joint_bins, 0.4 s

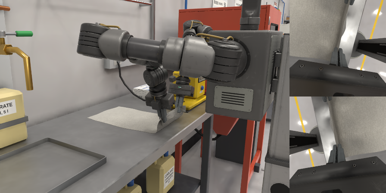R joints 107 24 -116 139 -47 -10 107, 350 -85 55, 0 35 -94, 100 2 0, 3. L joints 99 22 -105 138 -58 -11 114, 347 66 55, 1 -34 -94, -100 -2 0, 3. Torso joints 744. Camera -139 979 405, 52 -82 -24, -85 -53 0

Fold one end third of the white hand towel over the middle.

128 130 128 75 129 165 90 0 130 139 125 76 133 160 73 0 127
